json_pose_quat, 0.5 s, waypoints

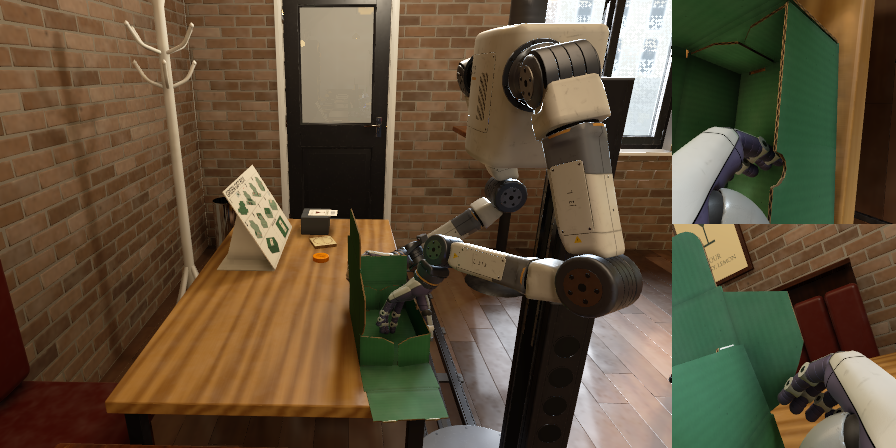R 362 -84 881, 35 88 -33, 87 -17 47, 56, tips 14 12 124, 20 83 126, 4 82 125, -13 82 121, -27 86 110. L 265 89 831, 0 34 -94, -72 65 24, 96, tips 16 8 123, 20 -101 125, 4 -106 125, -12 -106 122, -29 -104 102. Base. Camera 417 995 1413, 2 -94 -33, -100 -2 0
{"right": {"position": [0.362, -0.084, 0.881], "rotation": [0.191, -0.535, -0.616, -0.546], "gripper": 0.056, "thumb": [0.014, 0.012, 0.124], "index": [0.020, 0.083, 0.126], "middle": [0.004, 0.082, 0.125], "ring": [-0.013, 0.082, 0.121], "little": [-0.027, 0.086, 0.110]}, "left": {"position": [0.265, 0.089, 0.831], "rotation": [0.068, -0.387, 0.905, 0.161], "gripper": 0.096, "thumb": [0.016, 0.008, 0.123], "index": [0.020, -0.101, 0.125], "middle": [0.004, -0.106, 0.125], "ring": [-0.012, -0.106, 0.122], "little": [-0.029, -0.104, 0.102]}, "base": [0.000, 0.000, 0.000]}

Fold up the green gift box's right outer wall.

{"right": {"position": [0.357, -0.078, 0.890], "rotation": [0.043, -0.447, -0.674, -0.587], "gripper": 0.036, "thumb": [0.015, 0.021, 0.123], "index": [0.021, 0.078, 0.125], "middle": [0.004, 0.078, 0.125], "ring": [-0.013, 0.081, 0.121], "little": [-0.028, 0.087, 0.109]}, "left": {"position": [0.260, 0.096, 0.819], "rotation": [0.057, -0.381, 0.903, 0.190], "gripper": 0.082, "thumb": [0.015, 0.008, 0.124], "index": [0.025, -0.091, 0.128], "middle": [0.004, -0.107, 0.125], "ring": [-0.012, -0.107, 0.122], "little": [-0.028, -0.105, 0.102]}}
